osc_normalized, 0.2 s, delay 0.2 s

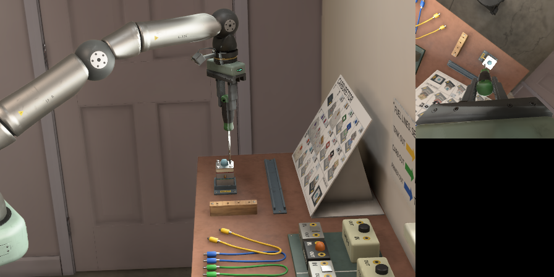R 736 -73 260, 0 1 -100, -8 100 1, 33. Base. Camera -308 -1557 845, 51 78 -35, 82 -56 -5

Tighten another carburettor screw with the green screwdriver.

[0.003, -0.003, 0.000, -0.013, 0.007, 0.714, 0.51, 0.000, 0.000, 0.000]
